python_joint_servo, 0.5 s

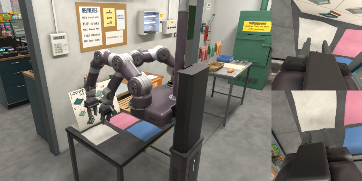R joints -55 45 39 63 -24 27 76, 374 183 139, 23 1 -97, 0 -100 -1, 40. L joints -1 50 24 76 0 28 1, 509 183 136, 0 0 -100, 1 -100 0, 40. Torso joints 849. Base. Camera -548 936 832, 60 -70 -37, -76 -65 -1
right.servo_j([-0.958, 0.791, 0.679, 1.093, -0.427, 0.471, 1.333])
right.gripper.move(0.040)
left.servo_j([-0.018, 0.881, 0.426, 1.333, -0.002, 0.495, 0.025])
left.gripper.move(0.040)
torso.move(0.849)
base.move(0.000, 0.000, 0.000)

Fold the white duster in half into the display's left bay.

right.servo_j([-0.962, 0.878, 0.682, 1.029, -0.449, 0.454, 1.377])
left.servo_j([-0.021, 0.965, 0.429, 1.275, -0.001, 0.469, 0.009])
